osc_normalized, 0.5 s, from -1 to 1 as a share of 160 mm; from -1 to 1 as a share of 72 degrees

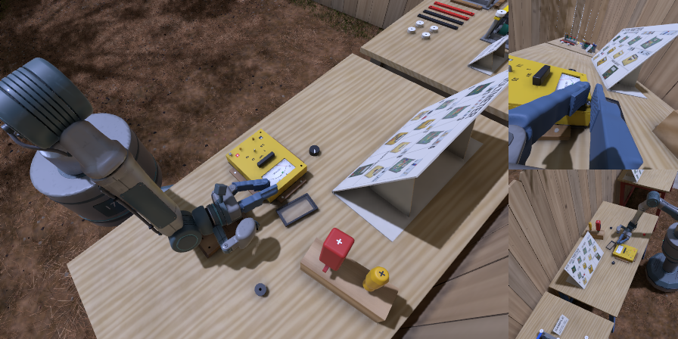R 545 373 64, 17 98 -11, 98 -17 4, 7. Base. Camera 837 185 697, -49 25 -84, 62 78 -13

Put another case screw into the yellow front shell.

[-0.001, 0.004, 0.001, 0.000, 0.000, 0.000, 0.70, 0.000, 0.000, 0.000]
